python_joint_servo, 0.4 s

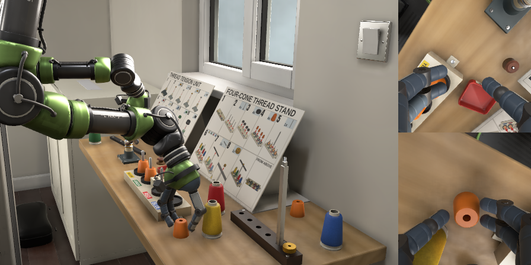R joints -21 -24 101 -41 -72 -92, 317 -205 34, 0 0 -100, -57 82 0, 36, tips 0 -27 145, 12 27 146, -12 26 147. L joints -8 -31 120 -32 -64 -124, 316 240 121, 0 0 -100, 77 64 0, 42, tips 0 30 145, 12 -29 146, -12 -29 146. Torso joints 726. Base. Camera 28 -1095 513, 33 90 -27, 94 -34 1
right.servo_j([-0.363, -0.411, 1.760, -0.720, -1.248, -1.613])
right.gripper.move(0.036)
right.move_thumb(0.000, -0.027, 0.145)
right.move_index(0.012, 0.027, 0.146)
right.move_middle(-0.012, 0.026, 0.147)
left.servo_j([-0.146, -0.535, 2.095, -0.561, -1.117, -2.170])
left.gripper.move(0.042)
left.move_thumb(0.000, 0.030, 0.145)
left.move_index(0.012, -0.029, 0.146)
left.move_middle(-0.012, -0.029, 0.146)
torso.move(0.726)
base.move(0.000, 0.000, 0.000)

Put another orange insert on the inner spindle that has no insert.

right.servo_j([-0.364, -0.406, 1.735, -0.725, -1.233, -1.597])
right.gripper.move(0.012)
right.move_thumb(0.000, -0.017, 0.144)
right.move_index(0.012, 0.017, 0.145)
right.move_middle(-0.012, 0.017, 0.146)
left.move_thumb(0.000, 0.029, 0.145)
